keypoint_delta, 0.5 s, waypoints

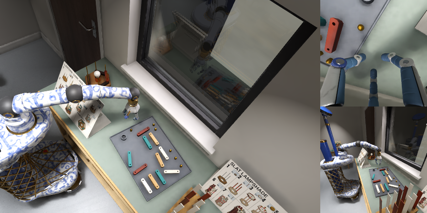R 12 1355 789, 1 100 0, -62 1 78, 43, tips 0 -30 147, 25 15 146, -26 15 146. Base. Camera 1423, 13 83 54, 99 -15 0

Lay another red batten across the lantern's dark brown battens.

R501500499499501501499501501t500500500i500500500m500499500 B498410500
